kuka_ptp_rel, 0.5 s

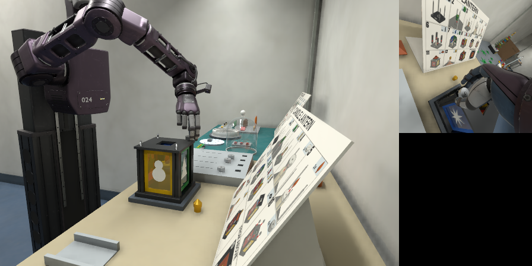R joints 116 -4 -126 89 91 -81 134, 514 29 137, 1 -1 -100, 67 -74 1, 30, tips 13 18 104, 20 61 106, 6 60 105, -9 34 55, -18 33 50. Torso joints 641. Base. Camera 900 -563 287, -51 84 -20, 85 52 2

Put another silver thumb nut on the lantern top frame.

PTP_REL {A1 1.92, A2 0.31, A3 1.25, A4 -0.17, A5 1.21, A6 -0.71, A7 -2.25}
GRIP(34.0)
SET_thumb({thumb_x 0.4, thumb_y -1.0, thumb_z 0.8})
SET_index({index_x 0.0, index_y 2.0, index_z 0.0})
SET_middle({middle_x 0.0, middle_y 1.8, middle_z -0.1})
